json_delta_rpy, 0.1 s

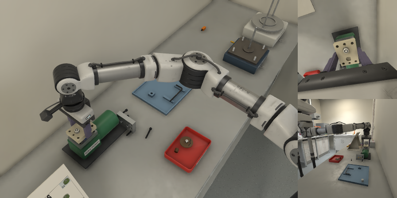R 839 218 123, -1 0 -100, 100 -7 -1, 58. Base. Camera 379 533 866, 36 -55 -75, -82 -57 3

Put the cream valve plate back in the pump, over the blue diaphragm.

{"arm": {"position": {"x": 0.0, "y": 0.0, "z": -1.9}, "grip": 0.43}}
